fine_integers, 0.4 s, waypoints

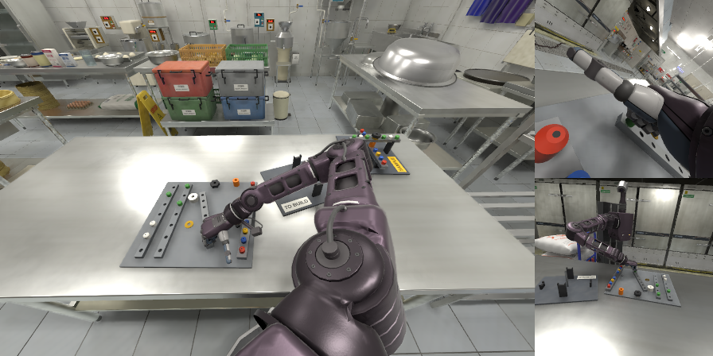R 386 -157 15, 17 29 -94, 45 83 33, 2, tips 103 20 36, 17 35 54, 5 35 53, -8 33 49, -16 33 46. Base. Head -52 44. Camera 98 -67 535, 44 -57 -70, -79 -61 0
38571,-15741,1452,7351,29179,4949,214,10323,2017,3644,1709,3502,5351,518,3479,5341,-759,3254,4917,-1585,3305,4585,0,0,0,-9092,7696

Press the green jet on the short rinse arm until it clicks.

38657,-15561,4900,7409,29305,4925,177,10306,1965,3718,1707,3502,5342,440,3360,5380,-791,3161,4884,-1483,3345,4581,8,-8,-2,-9087,7695
